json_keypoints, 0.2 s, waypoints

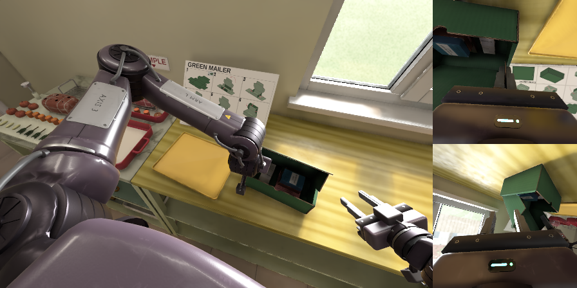R 477 -186 1021, 72 46 -52, -66 68 -32, 40. L 512 102 971, 67 0 -74, -3 100 -2, 2. Base. Head 30 49. Camera 122 37 1475, 57 33 -75, 50 -87 0
{"right": {"points": [390.8, -242.1, 1082.9, 497.1, -206.6, 1030.5, 457.2, -166.0, 1011.4]}, "left": {"points": [431.1, 101.8, 1059.7, 511.5, 113.0, 970.6, 512.0, 91.0, 971.1]}, "base": [0.0, 0.0, 0.000], "head": [0.522, 0.852]}

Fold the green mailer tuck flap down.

{"right": {"points": [397.8, -252.4, 1085.3, 501.3, -201.2, 1041.0, 457.4, -166.0, 1019.8]}, "left": {"points": [432.1, 102.2, 1058.5, 511.7, 112.5, 968.8, 512.2, 92.5, 969.2]}, "base": [0.1, -0.2, 0.000], "head": [0.519, 0.852]}
